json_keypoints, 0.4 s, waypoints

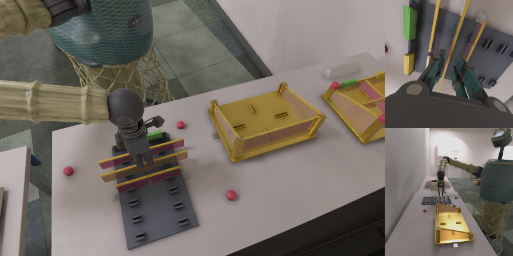R 602 -338 91, 0 0 -100, 88 -48 0, 23. Base. Camera 953 -491 736, -40 42 -82, 74 68 -1
{"arm": {"points": [601.2, -338.0, 211.2, 582.8, -327.3, 91.2, 620.4, -348.1, 91.3]}, "base": [0.0, 0.0, 0.000]}

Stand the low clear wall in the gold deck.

{"arm": {"points": [601.3, -337.2, 171.0, 582.7, -327.4, 50.9, 620.2, -348.5, 51.1]}}
